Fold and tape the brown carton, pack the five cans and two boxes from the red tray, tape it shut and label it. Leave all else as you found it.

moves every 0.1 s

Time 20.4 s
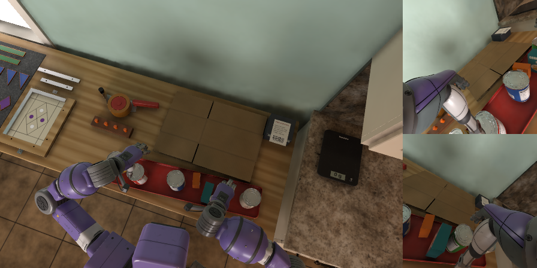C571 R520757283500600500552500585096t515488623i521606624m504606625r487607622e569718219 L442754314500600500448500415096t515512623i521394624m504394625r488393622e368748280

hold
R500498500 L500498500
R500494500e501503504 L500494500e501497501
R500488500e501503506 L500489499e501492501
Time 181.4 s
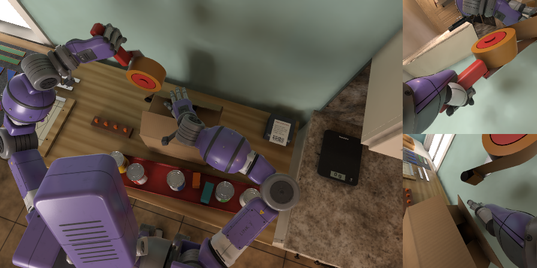C571 R487721348506599513470489595031t558602575i527643597m504653602r482644598e554677276 L445643381533507594407519532000t536426595i520459611m505468574r492474572e362693316

R499536495500499500500t495503499 L524503495
R499528492501499501500 L526502494500500500500
R498519491503500501500t501500500e505509497 L526501492500500503500e513493507
R497517491504500501500t501500500i500499500 L526501492500500504500e514492507
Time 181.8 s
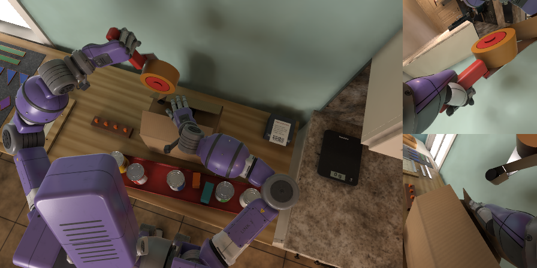C571 R486734346505599515470487595029t554605575i527644596m504653602r482645597e556684276 L456645379533506594407520531000t536426595i520459611m505468574r492474572e367693319

R497518492505500501500 L527501491501500504500
R498520494505500501500t501500500i500499501 L529502492500500504500
R499523496506500501500i501499502 L531502492500500504500
R499527499506500502500 L533501490501500504500
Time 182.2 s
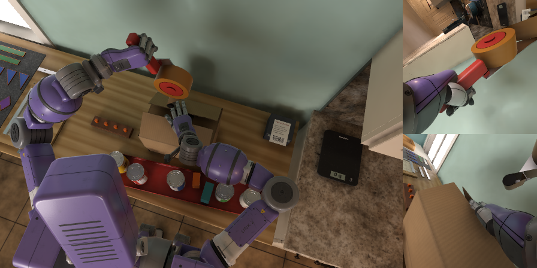C571 R485742344503597524471478593029t554605573i526645595m504653602r482645597e558690275 L468645375532506594406513531000t536426595i520459611m505468574r492474572e375690323

R500529500507500502500i501498503 L535502489501500505500
R500529501507499501500t502498502i500497503 L536502489500500505500
R500526500506499500500i500497503 L537504490500500506500
R500520500t503497502i500497504e499514499 L539504489501501507500
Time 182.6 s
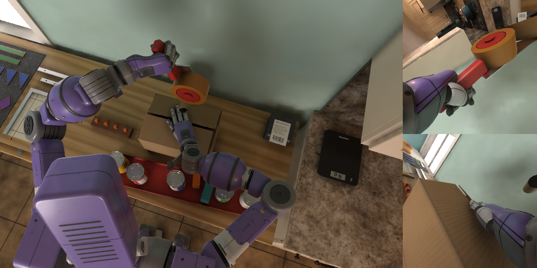C571 R484752345500594534471468590029t554605573i527645594m504653602r482645597e559701273 L483647371532507595405504531000t536426595i520459611m505468574r492474572e387686326

R500516499501500500500t503497502i500496505e499507500 L541506488502501508500
R500513500 L541506488502500508500
R500513500499500499500t504497503i500495506 L542507489501500508500
R501511500t506497503 L542504488501500507500
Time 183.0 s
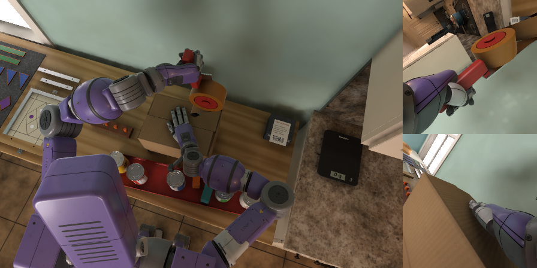C571 R484756345499593536472465589030t554604574i527645595m504654601r482645597e559704273 L500650366531507595406491532000t536426595i520459611m505468574r492474572e401681327

R501510500i500495505m501499502 L533505490501500506500
Rt503498502i500496505 L515502495
R500507499498500498500i500495506
Ri499494507m500498502 L498499501
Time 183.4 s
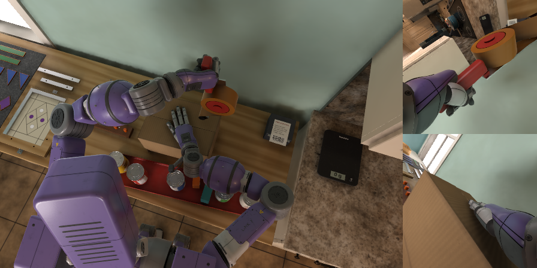C571 R484757345499593538472464589031t555604574i527645595m504655600r482645597e559705273 L509651364530508595406485531000t536426595i520459611m505468574r492475572e409678327

Rt503497503i500495505m501497503
Rt504497502i500495506m501498502
Ri500493507m501497503 L500499500499500500500
Rm501496504 L503501499499500501500
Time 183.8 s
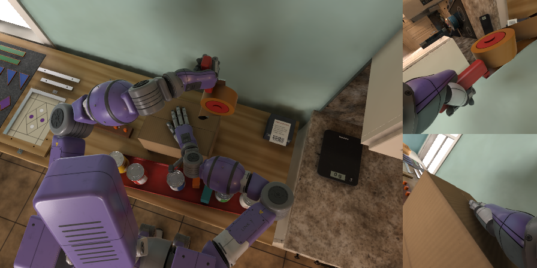C571 R484757345499593538472463589031t555604574i527645595m504655600r482645597e559706273 L509651364531508595406485531000t536426595i520459611m505468574r492475572e409678327

L520509493500500505500
Ri500492508m501496504 L538518486502499508500
Rm501496505 L549523482502499510500
Rm501496505 L548525483502498510500
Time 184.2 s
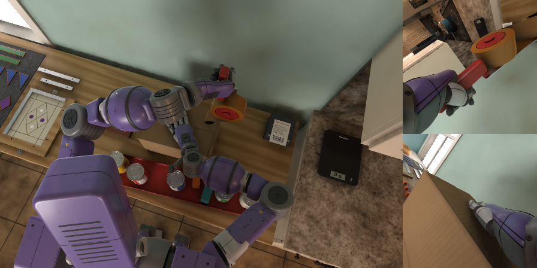C571 R484757345499592538472463589031t556604574i527644595m504654601r482645597e559706273 L522658359529508595408474530000t536426595i520459611m505468574r492475572e421677325

Rt502498502i499492508 L546529484502499510500e541494486
L544533486502500510500e537487483
Ri499493508m501495505 L543536488502500510500e534481479
L540537490502500510500e535484477
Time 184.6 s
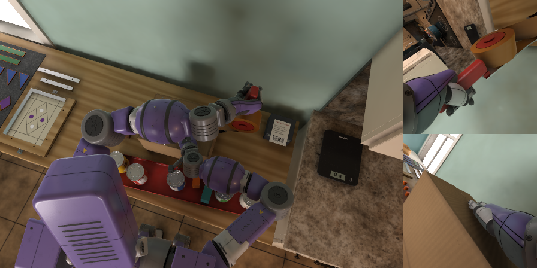C571 R484757345499592538472463589030t556603575i527644596m504654601r482645597e559705273 L539669354526508596412462528000t536426595i520459611m505468574r492475571e437672317

Ri499493508 L534539492501500509500e532496480
Ri499492509m501495505 L529542493500501508500
Rm501495506 L517543496500501506500t502484479
Rt502499501 L505543499500500505500e507525503
